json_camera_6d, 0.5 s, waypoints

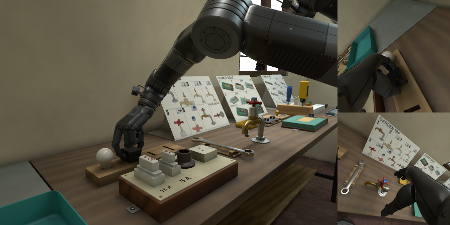R 357 -157 744, 1 99 17, -51 -14 85, 96, tips 15 -12 123, 21 106 124, 4 106 125, -13 107 122, -28 104 102. L -114 114 644, 1 98 17, 73 -13 67, 44, tips 15 -15 125, 24 -74 125, 6 -74 125, -10 -41 66, -22 -39 59. Camera 276, -1 -99 -17
{"right": {"position": [0.357, -0.157, 0.744], "rotation": [-0.858, 0.099, -0.504, -0.513, -0.139, 0.847], "gripper": 0.096, "thumb": [0.015, -0.012, 0.123], "index": [0.021, 0.106, 0.124], "middle": [0.004, 0.106, 0.125], "ring": [-0.013, 0.107, 0.122], "little": [-0.028, 0.104, 0.102]}, "left": {"position": [-0.114, 0.114, 0.644], "rotation": [-0.685, -0.121, 0.719, 0.729, -0.126, 0.673], "gripper": 0.044, "thumb": [0.015, -0.015, 0.125], "index": [0.024, -0.074, 0.125], "middle": [0.006, -0.074, 0.125], "ring": [-0.010, -0.041, 0.066], "little": [-0.022, -0.039, 0.059]}}

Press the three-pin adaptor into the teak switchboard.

{"right": {"position": [0.357, -0.157, 0.743], "rotation": [-0.858, 0.098, -0.504, -0.513, -0.140, 0.847], "gripper": 0.096, "thumb": [0.015, -0.012, 0.123], "index": [0.021, 0.106, 0.124], "middle": [0.004, 0.106, 0.125], "ring": [-0.013, 0.107, 0.122], "little": [-0.028, 0.104, 0.102]}, "left": {"position": [-0.093, 0.045, 0.628], "rotation": [-0.278, -0.164, 0.947, 0.961, -0.052, 0.273], "gripper": 0.025, "thumb": [0.018, -0.053, 0.113], "index": [0.022, -0.056, 0.120], "middle": [0.006, -0.056, 0.119], "ring": [-0.010, -0.040, 0.061], "little": [-0.020, -0.039, 0.056]}}
